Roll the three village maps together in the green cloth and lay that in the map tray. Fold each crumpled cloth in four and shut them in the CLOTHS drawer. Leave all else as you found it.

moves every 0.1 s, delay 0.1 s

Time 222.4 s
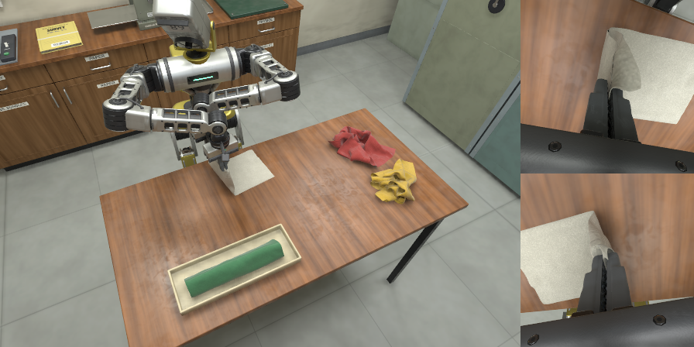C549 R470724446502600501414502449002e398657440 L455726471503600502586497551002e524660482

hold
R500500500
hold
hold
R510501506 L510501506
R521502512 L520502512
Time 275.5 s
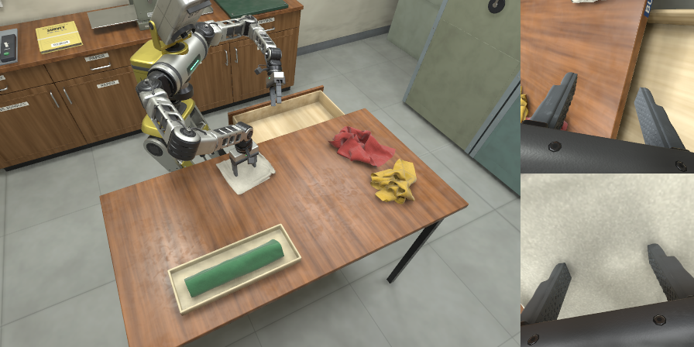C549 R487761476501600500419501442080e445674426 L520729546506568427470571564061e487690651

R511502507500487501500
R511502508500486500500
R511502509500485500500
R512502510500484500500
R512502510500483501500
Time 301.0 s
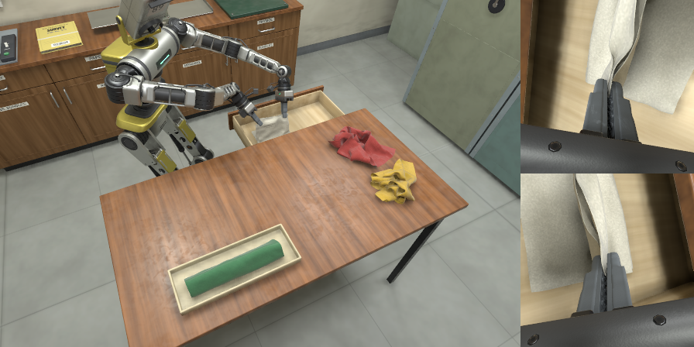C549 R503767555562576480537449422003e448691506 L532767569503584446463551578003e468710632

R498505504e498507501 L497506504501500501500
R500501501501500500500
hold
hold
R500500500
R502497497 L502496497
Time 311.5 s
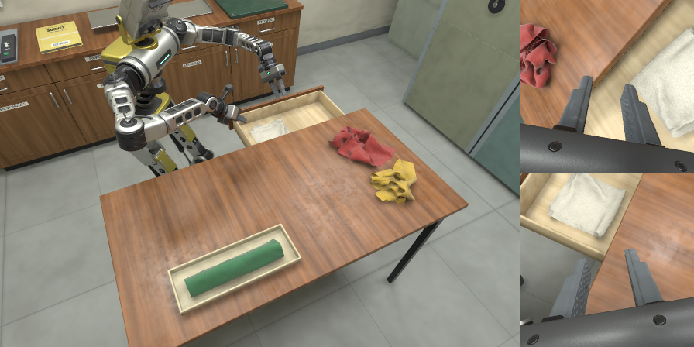C549 R482718506549574547584474453037e405669432 L526725555540574446434564539031e467701644

R491489471504486499500 L497492491494490497500
R491490475504488498500 L498493492495491497500
R493491480503491499500 L498494494497493498500
R495493485502493499500 L499495496498494498500
R497496492 L500497498
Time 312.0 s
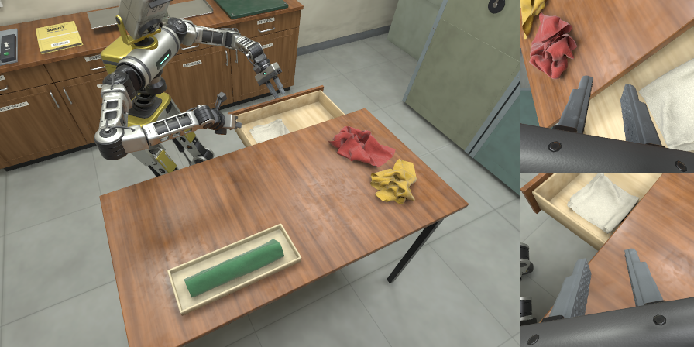C549 R478712491539569561592474470037e391673427 L525721551552567448432570522031e466703643

hold
R500500500
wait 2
B501500503
B501500510
B500500517
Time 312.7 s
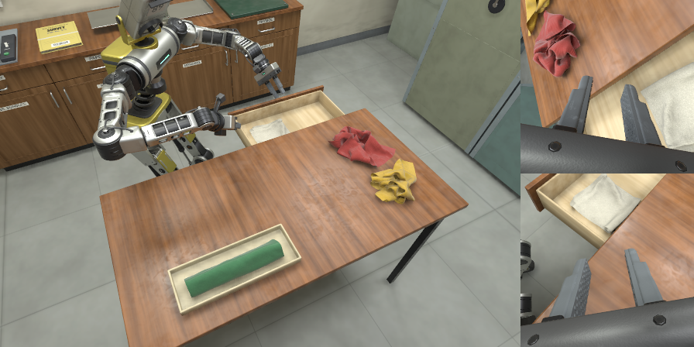C549 R477711490538568562592474472037e391673426 L525720551554567449432571520031e466703642

R500500500500499500500 B500500523
R500500501 B500500530
B500500536
L500501501 B500500542
B500500548
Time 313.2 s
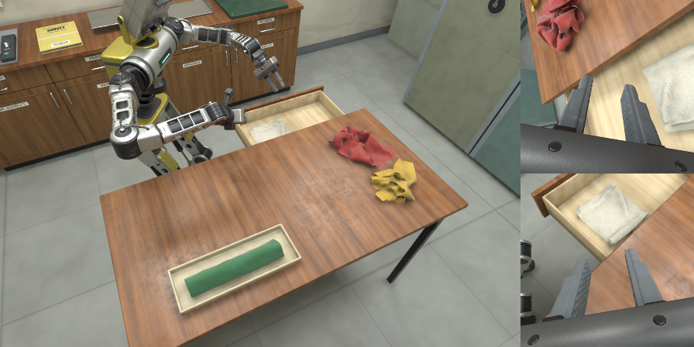C549 R484712500531568566595474482037e404673428 L525720565559567454431571514031e457703650

B500500554
B500500559
B500500563
L499500501 B500500567
R500500501 B500500571
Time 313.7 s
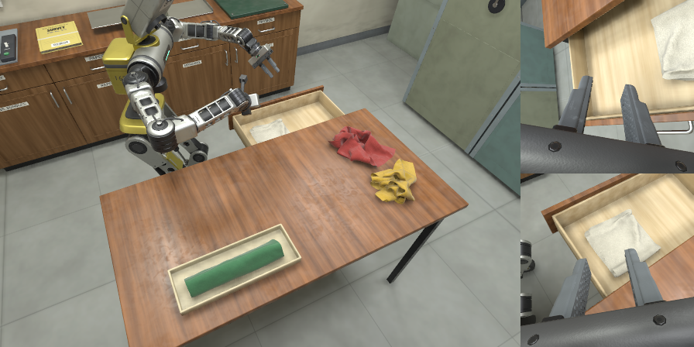C549 R493711524516568571597474503037e431673436 L520720596567567468429571499031e436703665

B500500575
B500500577
B500500579
B500500581
B500500583
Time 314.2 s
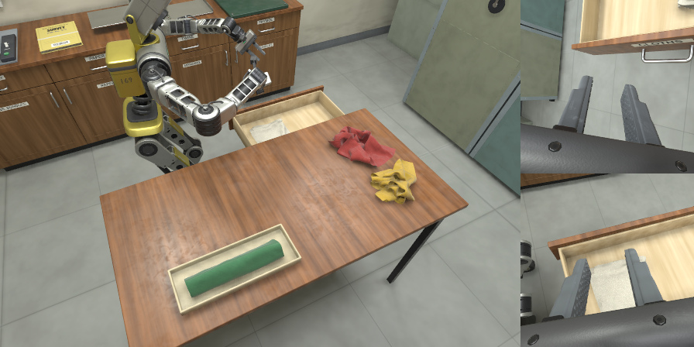C549 R498712558495568573592474530037e463673456 L502720635574567488433571478031e402703677

B500500583
B500500583
B500500582
B500500581
B500500579
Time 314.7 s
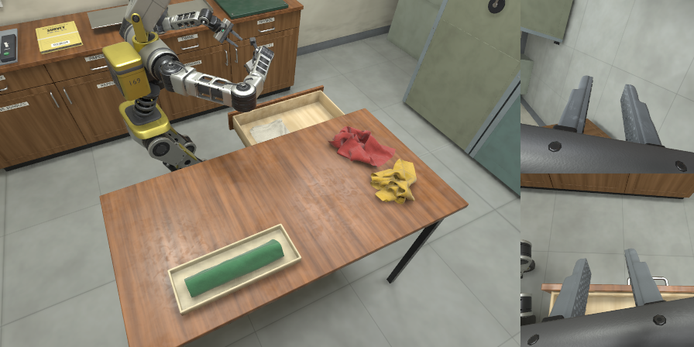C549 R491712595472568568577474558037e490673488 L471720669574567512443571458031e362703677

B500500577
B500500574
B500500570
B500500567
B500500563
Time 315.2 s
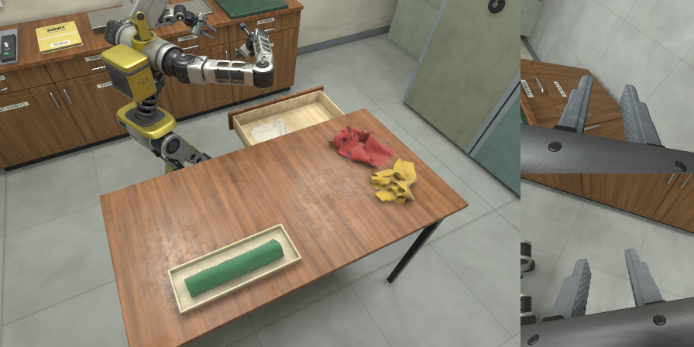C549 R475712626454568557557474578037e506673523 L434720691567566533458571443031e328703667

B500500558
L501500500 B500500552
R501500500 B500500547
B500500542
B500500535
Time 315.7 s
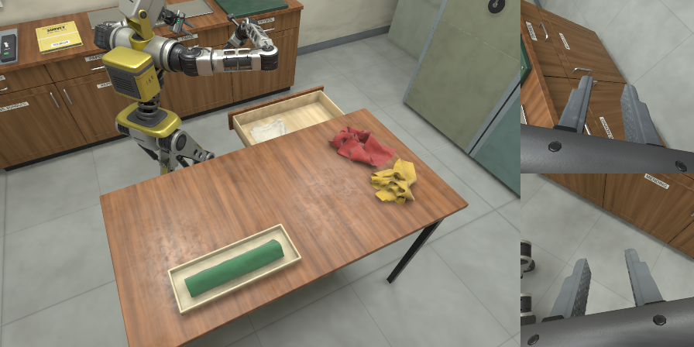C549 R458712645443568546539474588037e510673550 L404720700558567547471571436031e306703653

B500500529
R501500499 L501499500 B500500522
B500500516
L501500500 B500500509
B501500502
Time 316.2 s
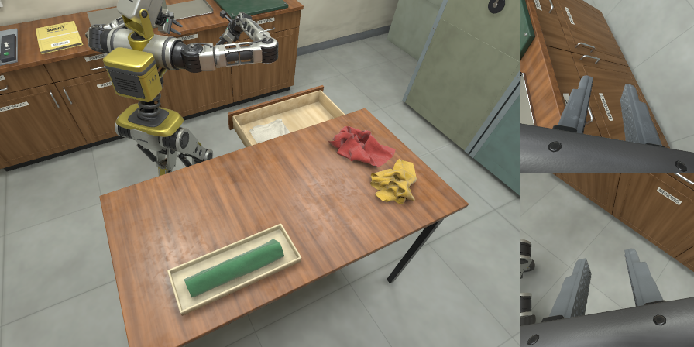C549 R449712652438568539530474592037e510674564 L389720701553567552478571433031e296703645

B505500496
B513500490
B521500485
L501501501 B528500480
B534499476
